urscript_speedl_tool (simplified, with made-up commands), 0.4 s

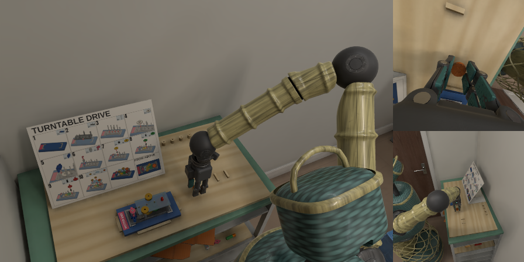R 82 993 690, 0 100 0, 42 0 -91, 29. Camera 1059, 6 71 70, 100 -8 0

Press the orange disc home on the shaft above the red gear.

speedl(in_tool([-0.221, 0.016, -0.126, 0.00, 0.00, -0.01]), a=5)
rq_move(193)
